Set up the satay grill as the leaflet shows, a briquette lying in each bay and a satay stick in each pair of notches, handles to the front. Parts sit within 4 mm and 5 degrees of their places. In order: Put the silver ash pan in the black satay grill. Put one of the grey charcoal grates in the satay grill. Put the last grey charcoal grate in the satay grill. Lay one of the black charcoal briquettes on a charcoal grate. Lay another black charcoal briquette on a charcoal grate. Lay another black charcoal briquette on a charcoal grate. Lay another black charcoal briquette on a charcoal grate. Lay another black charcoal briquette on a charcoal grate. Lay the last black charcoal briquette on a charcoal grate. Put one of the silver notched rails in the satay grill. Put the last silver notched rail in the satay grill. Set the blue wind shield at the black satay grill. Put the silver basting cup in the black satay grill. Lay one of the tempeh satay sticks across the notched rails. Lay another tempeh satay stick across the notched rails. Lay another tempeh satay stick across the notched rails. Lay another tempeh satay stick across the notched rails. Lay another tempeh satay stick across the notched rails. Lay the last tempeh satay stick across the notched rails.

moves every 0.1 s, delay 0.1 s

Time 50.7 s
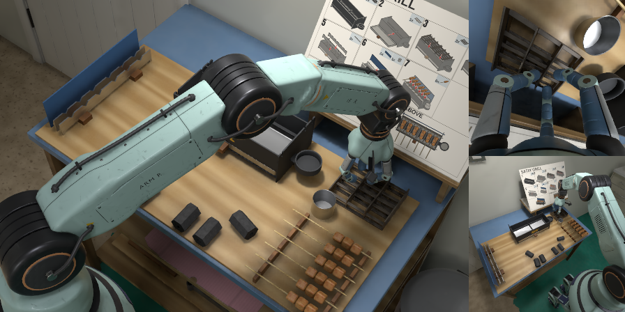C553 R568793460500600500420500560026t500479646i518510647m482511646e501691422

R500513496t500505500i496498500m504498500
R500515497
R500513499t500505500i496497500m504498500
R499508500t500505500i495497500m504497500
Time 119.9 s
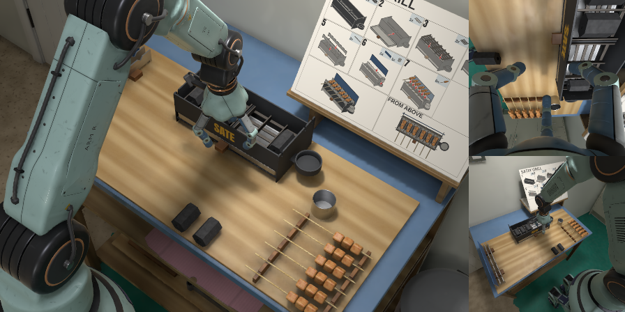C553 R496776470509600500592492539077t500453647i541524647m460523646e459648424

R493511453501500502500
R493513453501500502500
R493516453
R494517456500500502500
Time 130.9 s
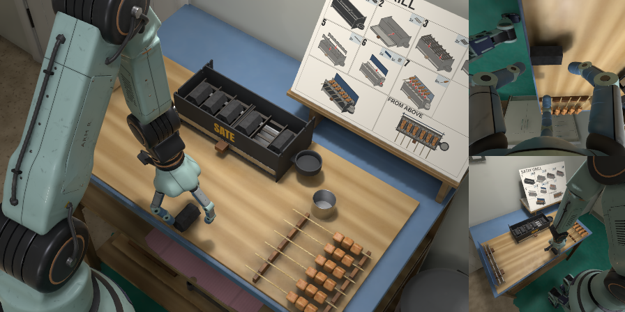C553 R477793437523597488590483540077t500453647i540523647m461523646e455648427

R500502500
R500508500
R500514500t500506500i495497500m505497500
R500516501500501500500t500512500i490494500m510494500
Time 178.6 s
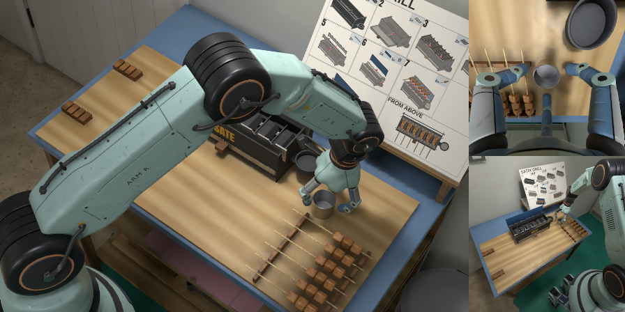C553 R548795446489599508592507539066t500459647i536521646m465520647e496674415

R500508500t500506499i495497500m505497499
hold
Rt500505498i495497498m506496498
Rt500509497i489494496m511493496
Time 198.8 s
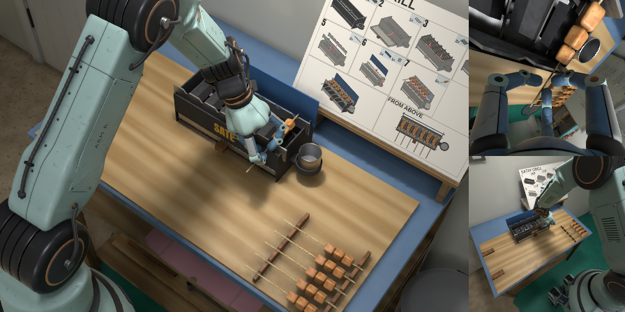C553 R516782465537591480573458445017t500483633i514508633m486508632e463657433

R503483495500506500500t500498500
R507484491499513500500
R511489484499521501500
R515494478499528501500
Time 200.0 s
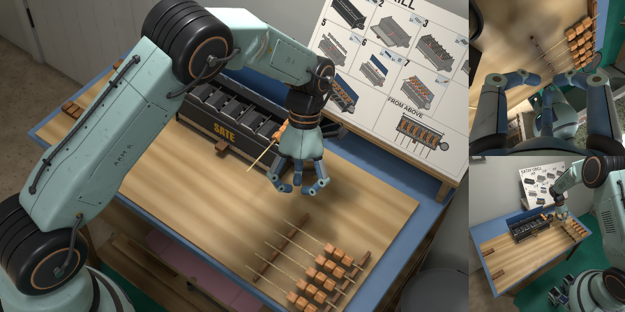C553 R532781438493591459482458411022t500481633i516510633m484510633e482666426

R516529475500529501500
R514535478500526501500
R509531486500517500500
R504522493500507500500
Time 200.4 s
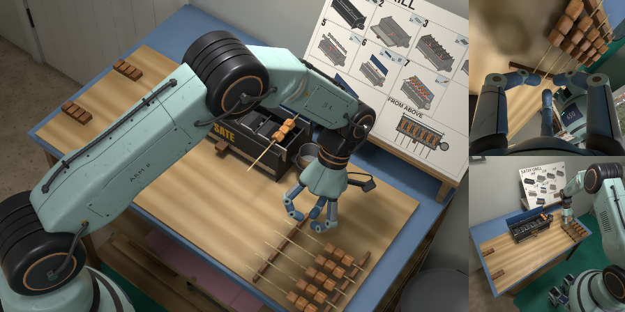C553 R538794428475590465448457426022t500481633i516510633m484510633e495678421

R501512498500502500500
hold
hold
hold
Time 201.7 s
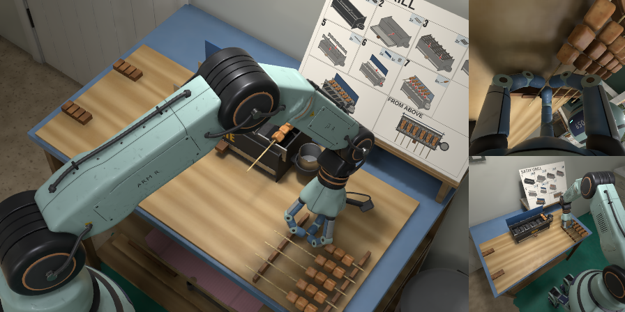C553 R538806428475591466446458427007t500489633i510506633m489506633e500687421

Ri495496499m500499500
Rt500503497i497497496m503498497
Rt500507496i495496495m505497495
Rt500509495i492495492m508495493
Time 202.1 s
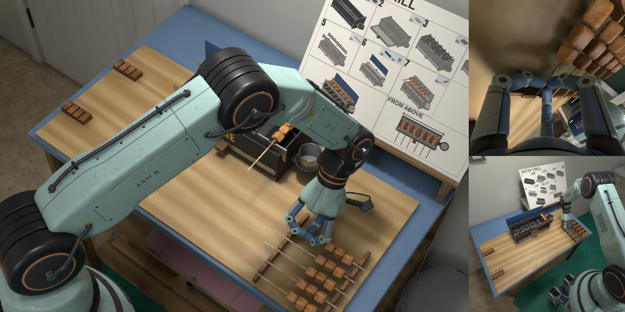C553 R538806428475591467446458427003t500488633i506504633m492505633e500687421

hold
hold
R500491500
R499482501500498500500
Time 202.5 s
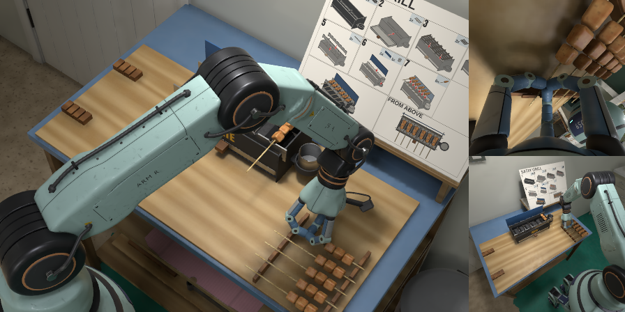C553 R538806428475591467446458427000t500491632i505504631m493504631e500687421

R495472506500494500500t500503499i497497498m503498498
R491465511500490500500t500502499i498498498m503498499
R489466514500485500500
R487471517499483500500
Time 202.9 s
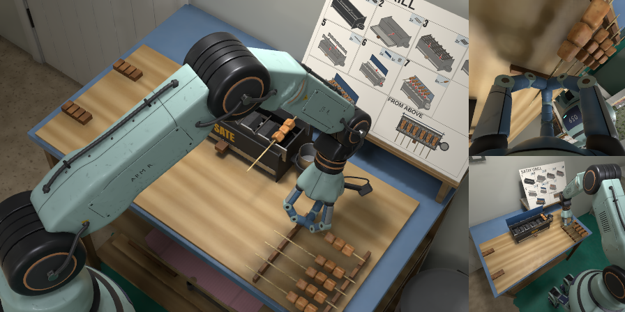C553 R536794430478591465452459423000t500492632i505504632m493504631e495677421

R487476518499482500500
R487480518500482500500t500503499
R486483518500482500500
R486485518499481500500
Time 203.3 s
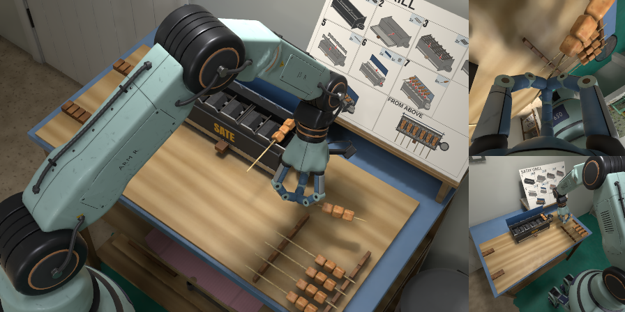C553 R530783438489591460474459413000t500492632i506504632m493504631e485668425

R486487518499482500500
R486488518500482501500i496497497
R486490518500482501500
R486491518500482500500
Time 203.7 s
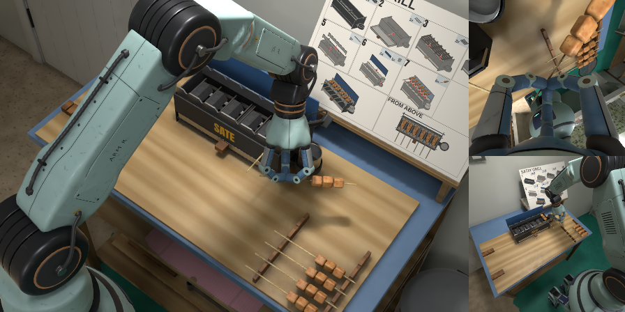C553 R525777446500591458500458409000t500492632i506504632m493504632e477662428

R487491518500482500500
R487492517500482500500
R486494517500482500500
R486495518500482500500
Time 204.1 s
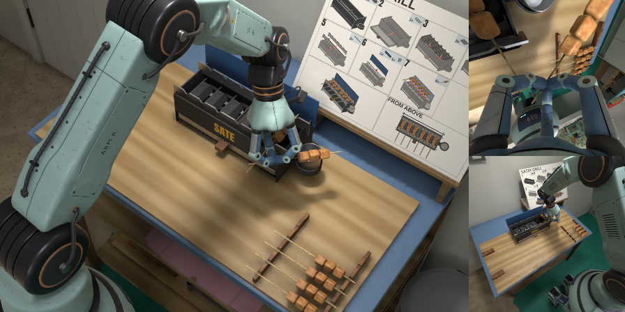C553 R519773453512591459525458413000t500492632i506504632m493504632e470658430

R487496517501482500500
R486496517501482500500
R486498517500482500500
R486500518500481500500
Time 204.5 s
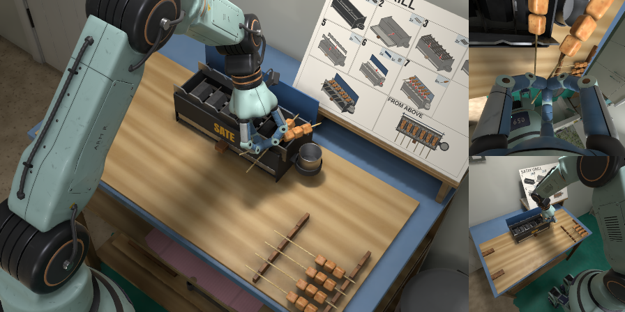C553 R513771461523591465548458423000t500492632i506504632m493504632e463655431

R487503518500482500500
R487507516500483500500
R490512512501487500500
R494514508501491500500
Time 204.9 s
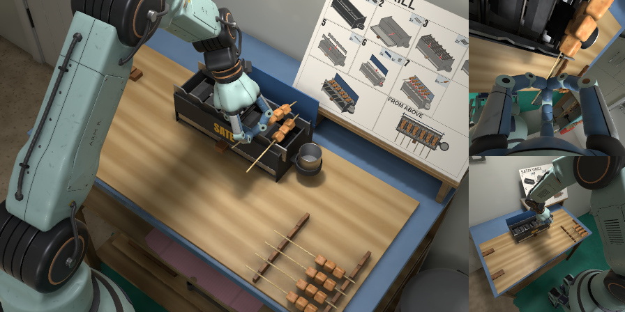C553 R508773469532591472568458440000t500492632i506504632m493504632e458655433

R498509503
hold
hold
hold
hold
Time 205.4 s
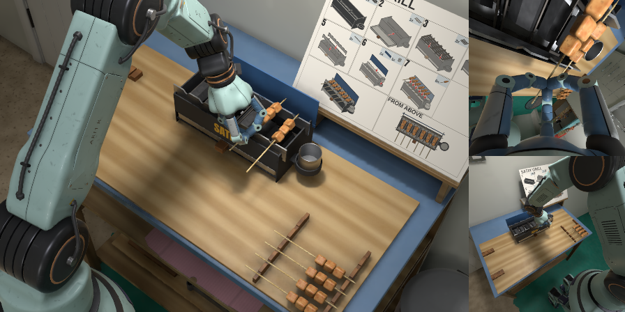C553 R506777472534591475572458445000t500492632i506504632m493504632e458656435

R499504498502499498500
R497507496503498497500
R497508497503498497500
R498509498
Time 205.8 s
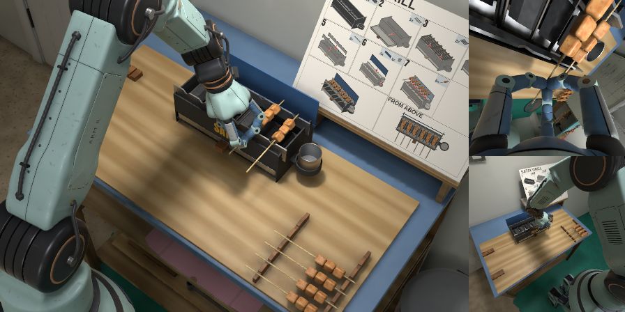C553 R505779471537590479572457445000t500492632i506504632m493504632e458655435

R499510499
R500508500
R500504500
R500501500
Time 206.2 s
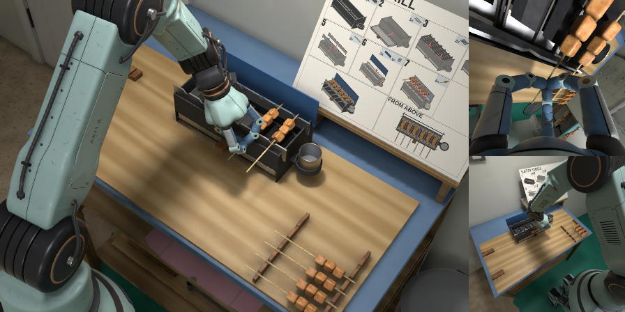C553 R505783470538590479572457445000t500492632i506504632m493504632e458657436

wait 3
Rt500501499i497498498m502498498
Rt500497500i502500499m498501500
Rt500493500i507503500m494503500
Rt500492501i508504501m493504501
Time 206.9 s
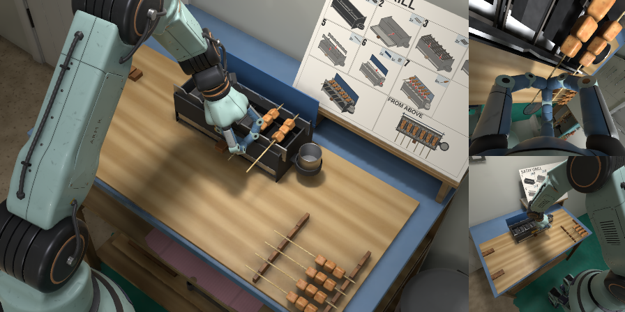C553 R505783470538590480572457445000t500491632i506504632m493504632e458657436

Ri507504501
hold
hold
hold
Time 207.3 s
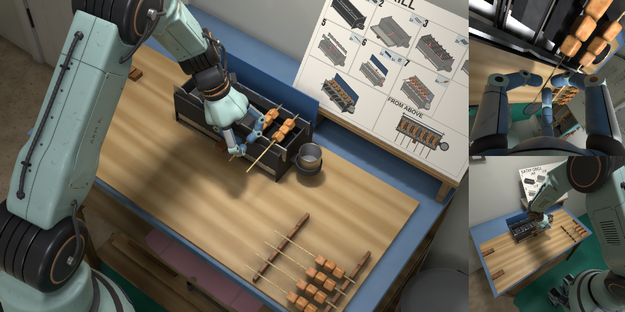C553 R505783470538590480572457445016t500484633i514508633m486508633e458657436

hold
hold
R500493500
R501486499t500498500i502501500m497501500
R503486495500504500500
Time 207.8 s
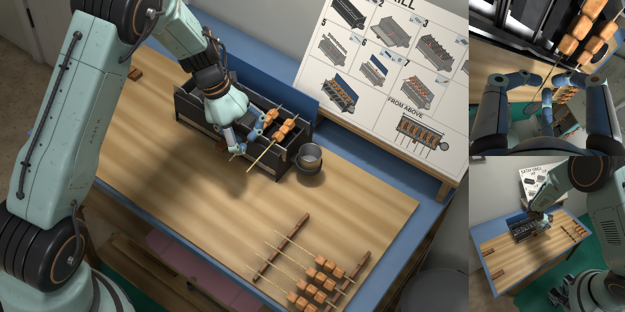C553 R505780470538590480572457445017t500483633i515508633m486508633e458656436

R506489490500509500500m498501500
R509491486500514500500
R511494483499517501500
R511497482499518501500
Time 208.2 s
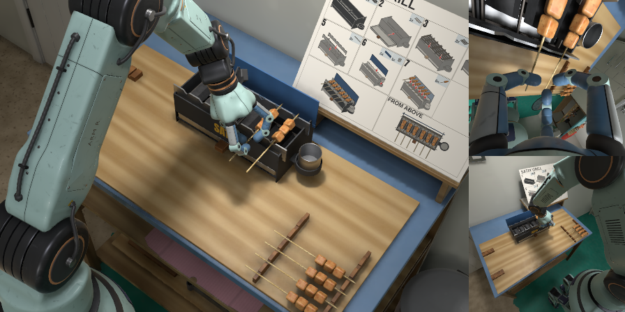C553 R508776465534590474562458434021t500482633i516509633m484509633e458654432

R511499482499518500500
R512499481499518500500
R512500481500518501500
R512501481500518501500
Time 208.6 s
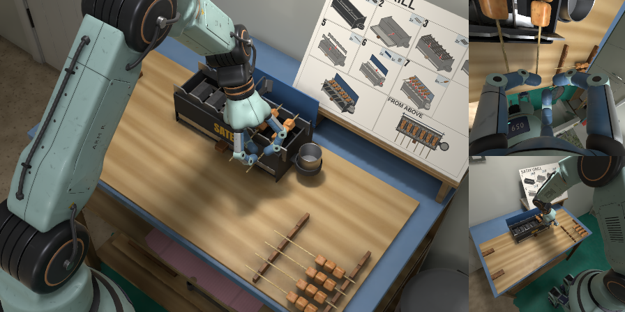C553 R513775457525590465543457420021t500482633i516509633m484509633e463655431

R512501481499518501500
R511502482499518501500
R512503481500518500500
R512503481500518500500
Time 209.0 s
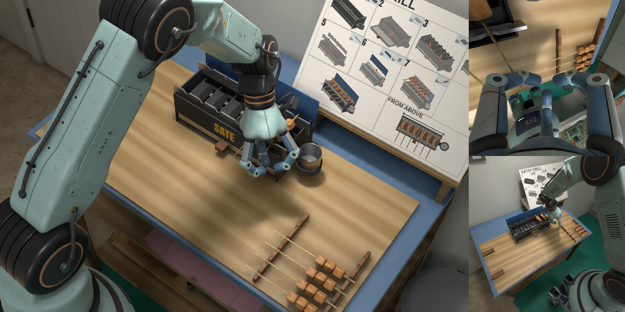C553 R517776448513591460520458412021t500482633i516509633m484509633e469657429

R512504481500518501500
R511505481500517501500
R511506481500517500500
R512507481500518500500
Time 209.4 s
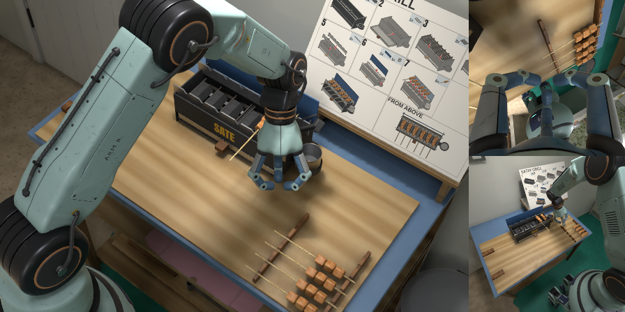C553 R522778439500591458495458409021t500482633i516509633m484509633e475659426

R512509481499518501500
R512510481500518501500
R511512481500517501500
R511515480500517500500
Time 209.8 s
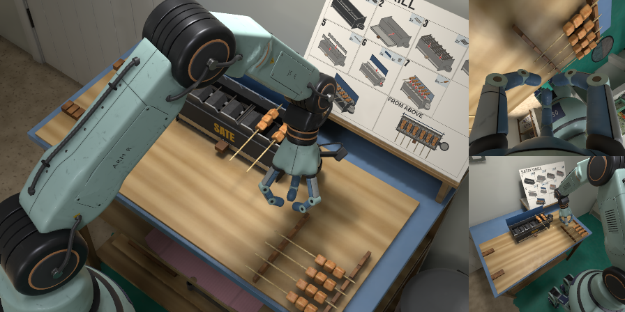C553 R527782431488591460471458414021t500482633i516509633m484509633e483663422

R512519480500517500500
R511524483501516500500
R509529484501515500500
R506527490500509500500
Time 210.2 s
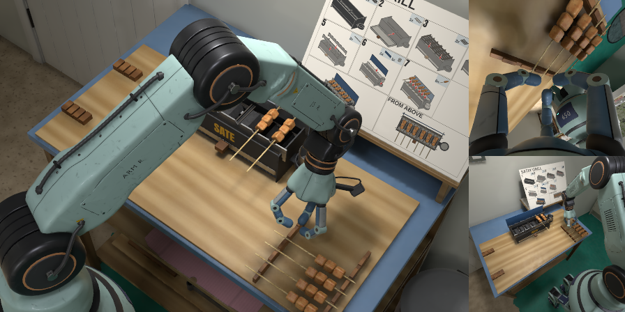C553 R532792423477591465450458424021t500481633i516509633m484509633e492670418

R503521495500504500500
R501512499
hold
hold
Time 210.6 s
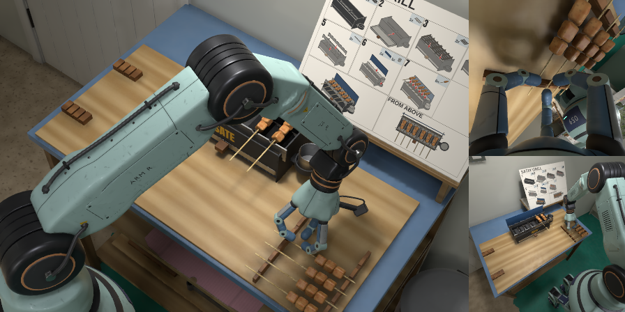C553 R533799421475591466445458428021t500482633i516509633m484509633e497677418

hold
hold
R499507499
R499513499t500506500i495497500m505498500
R500515500
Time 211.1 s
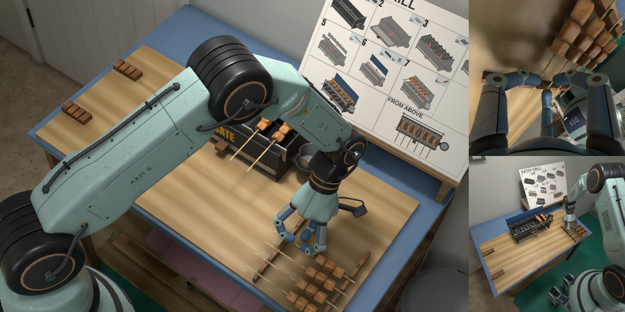C553 R532801421475591466446458428021t500482633i516509633m484509633e497678418

R500513500m505497500
R499508500t500505500i495497500m504497500
R500503500t500505500i495497500m504497500
Rt500505500i495497500m505497500
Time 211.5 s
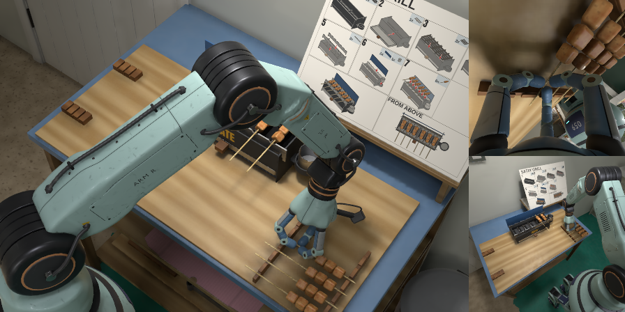C553 R532806421475591466446458427008t500489633i511506633m489506633e499681419

R500500500t500500499i495497499m505497499
Rt500499499i495496499m505497499
Rt500503498i497498497m502498498
Rt500506497i495496495m505497495
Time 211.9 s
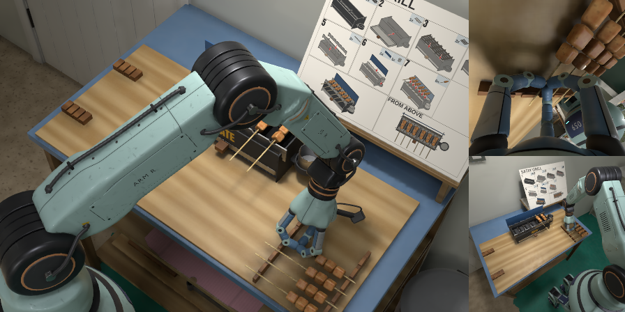C553 R532806421475591466445458427002t500489633i507504634m493504633e499681419

Rt500509495i492495492m508495493
Ri491494492m508495493
hold
Rt500504498i496497497m504497497
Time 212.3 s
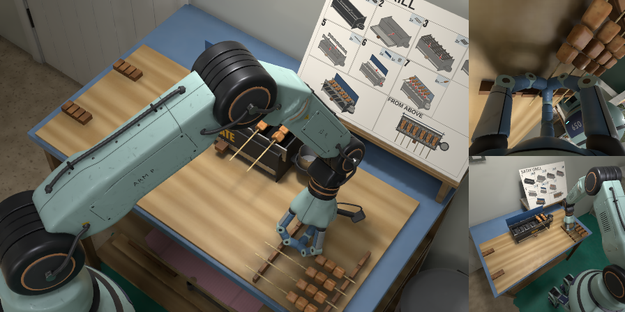C553 R533805421475591466445458427000t500492632i506504632m494504631e499681419

Rt500503499i497497498m503497498
R500500500
R499492500
R498483501500499501500
R495472508500494501500
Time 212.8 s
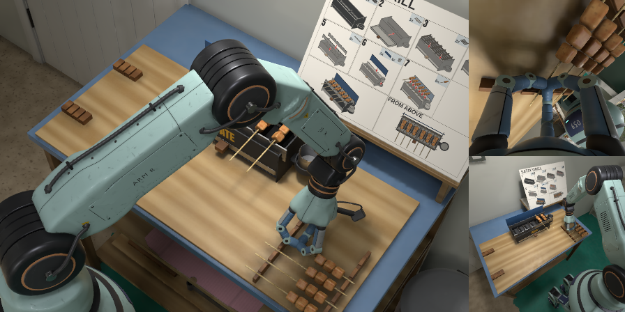C553 R532803421475591466446458427000t500492632i506504632m494504632e498680419

R491466515500489500500i496497497
R487466520500485500500
R485471522500483500500
R485476524499482500500
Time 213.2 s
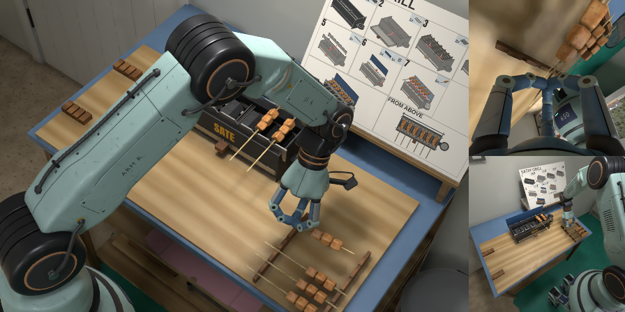C553 R528789428482591462460458418000t500492632i506504632m494504632e490670420

R485481523499482500500
R484483524500481501500
R485485524500482501500
R485486523500482500500
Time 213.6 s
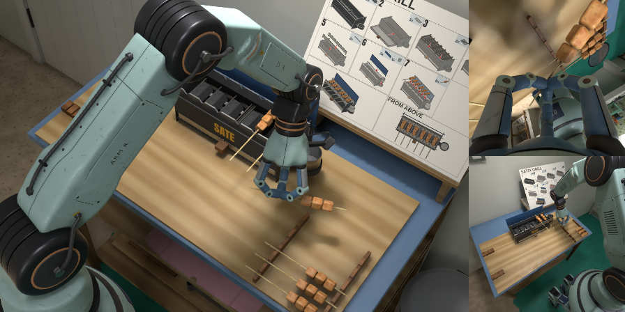C553 R522780438493591458485458411000t500492632i506504632m494504632e480663425

R485487523500482500500
R485488524500482500500
R484490524500482500500
R484491523500481500500
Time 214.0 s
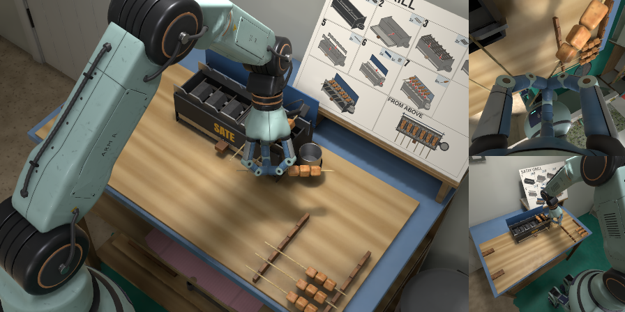C553 R515775449505591458510458410000t500492632i506504632m494504632e472658428

R484492523500481500500
R485493523500482501500
R484494524500482501500
R485496524500482500500
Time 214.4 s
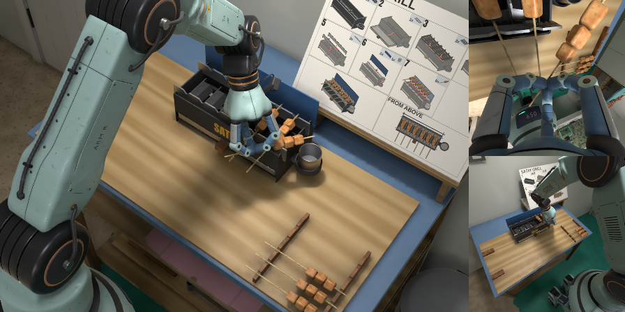C553 R509771459516591461536458417000t500492632i506504632m494504632e464656431

R485497523500482500500
R484499523500481500500
R485501522501481500500
R485505522501482500500
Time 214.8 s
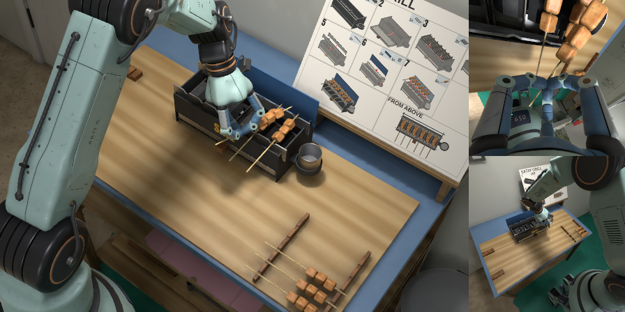C553 R502771470527590467558457430000t500492632i506504632m494504632e458655434

R486510521500484500500
R490514516500488500500
R494516509501492500500
R498511503
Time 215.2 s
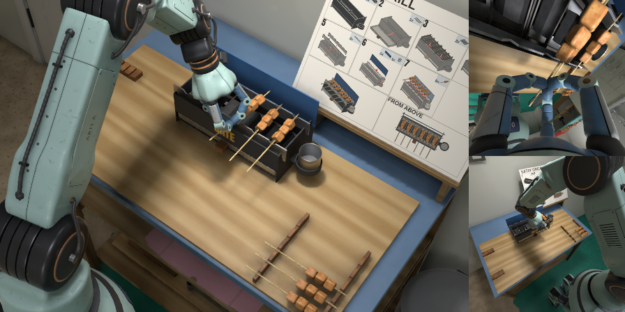C553 R497775478534590473571457444000t500492632i506504632m494504632e454656438

hold
R500500500500500500500
hold
hold
R501505501502498498500
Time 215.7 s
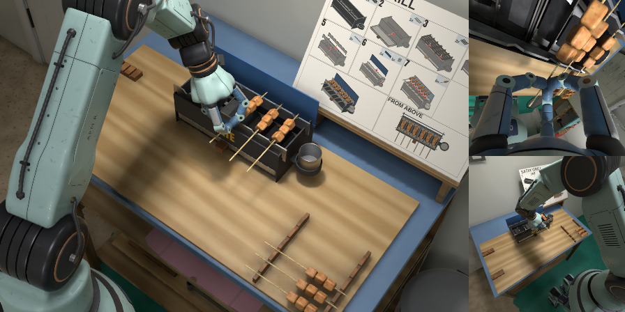C553 R497777478534590474572457446000t500492632i506504632m494504632e454658439

R502510502504497497500
R501512501503497498500
R500511500
R499507500
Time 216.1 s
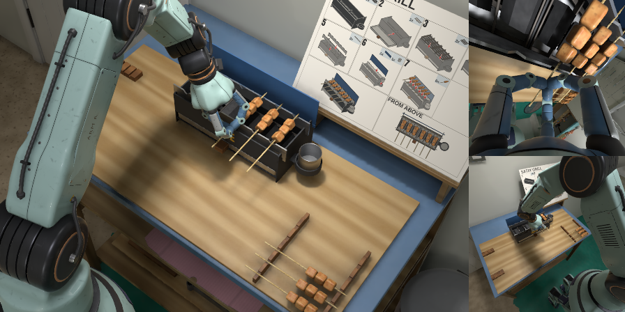C553 R498781479538590479573457447000t500492632i506504632m494504632e454658440

hold
hold
hold
hold
Rt500502498i497498497m502498498
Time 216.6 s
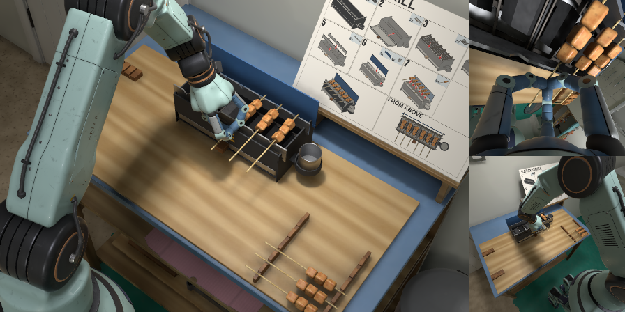C553 R497783479538590479573457447000t500492632i506504632m494504632e454659440

Rt500498499i502500498m498500499
Rt500493500i506503500m493503500
Rt500492501i508504501m492504501
Rt500493501m493504501
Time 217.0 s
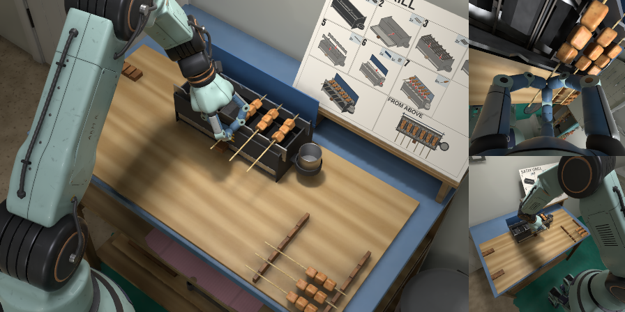C553 R497783479538590479573457447006t500488632i509506632m491505631e454659440

Rm496502501
Rt500499500
hold
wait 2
R500493500t500498500i502501499m498501500
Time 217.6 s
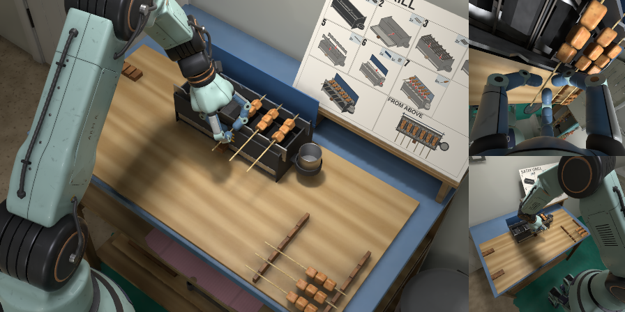C553 R497783479538590479573457447017t500483633i515508633m486508632e454659440

R501485499500501500500
R503482494500505500500t500498500i502501500m498501500
R506483488500509500500
R510487482500513500500
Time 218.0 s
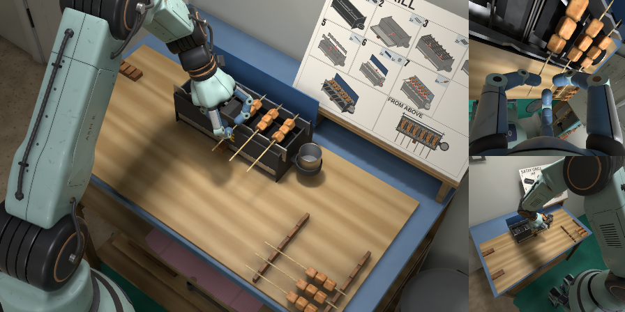C553 R498776477537590478570457443021t500481633i516509632m484509632e454656438

R512491477499517501500
R513494475499518501500
R513497476499518500500
R513499475499518500500
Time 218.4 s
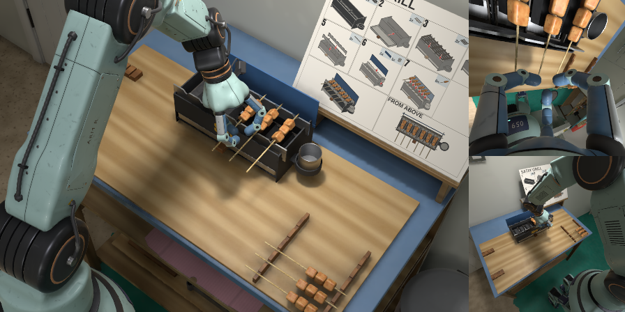C553 R503773467529590469554458428022t500481633i517509633m484509633e457654433

R512500475500518501500
R512501475500518501500
R513502475499519500500
R513504475499519500500
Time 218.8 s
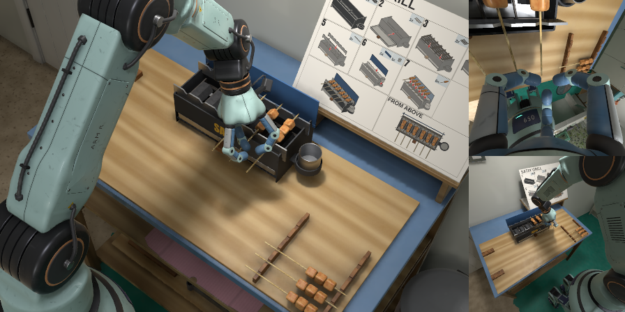C553 R508773456519591462533458415022t500481633i517509633m484509633e462654430

R513505475500518501500
R513505474500518501500
R513505474500518500500
R513506474499518500500
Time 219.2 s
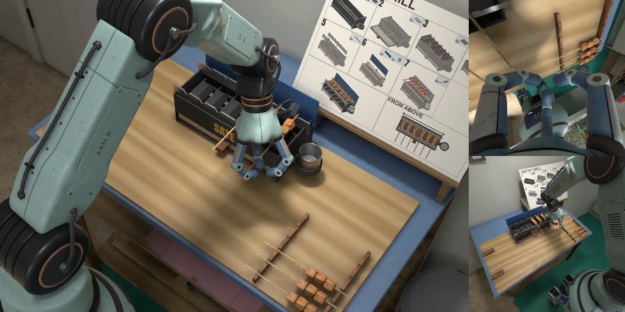C553 R514775444506591458508458410022t500481633i517509633m484509633e468655427

R513508474499518501500
R513509475500518501500
R513510475500518500500
R512512475500518500500
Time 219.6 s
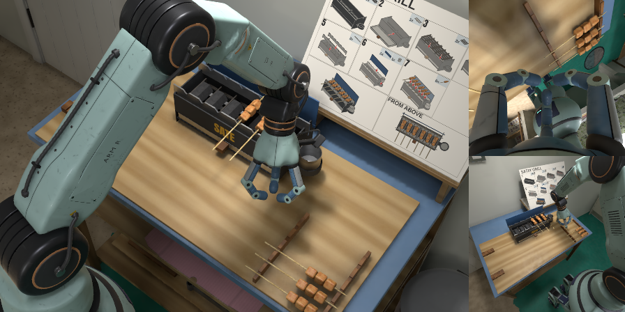C553 R519778433493591458483458411022t500481633i517509633m484509633e476658423

R512513475500517500500
R513516475500518500500
R513520475501518500500
R512526476501516500500
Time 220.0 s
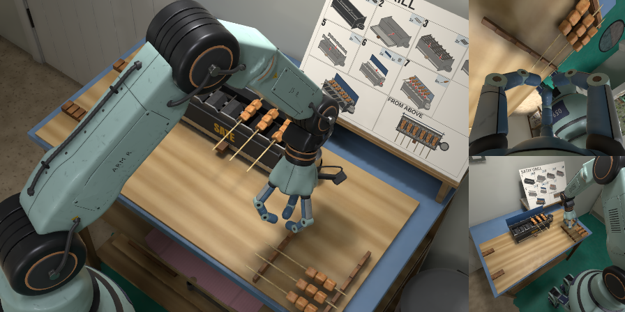C553 R524785422482591462460458419022t500481633i517509633m484509633e485662418

R510530479500514500500
R507527486500510500500
R503521494500504500500
R500511499500501500500
